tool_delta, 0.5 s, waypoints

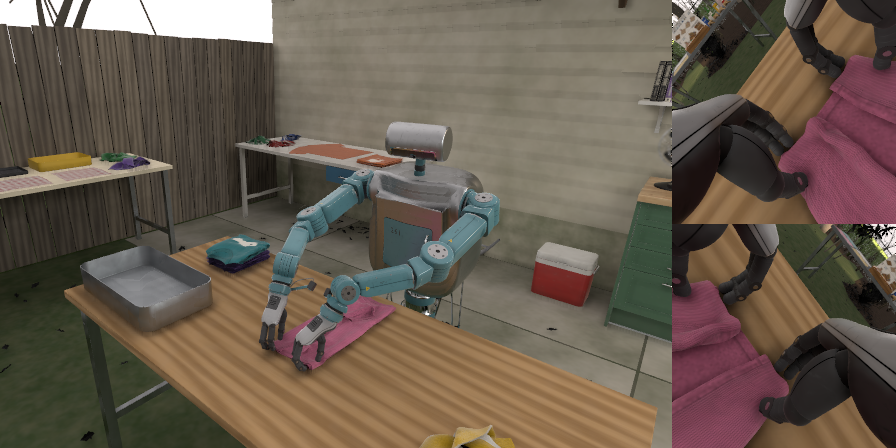R -159 755 1067, 1 100 2, -38 3 -92, 35, tips 15 21 124, 21 72 125, 4 72 126. L -54 757 984, 3 100 2, 83 -3 55, 34, tips 15 -22 124, 21 -72 125, 4 -72 125. Base. Camera 1576, 1 34 94, 100 -2 0

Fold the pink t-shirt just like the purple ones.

R500501505501499500498t500502500i500499500m500499500 L501499505500500500501t500500500i500501500m500501500 B500500500
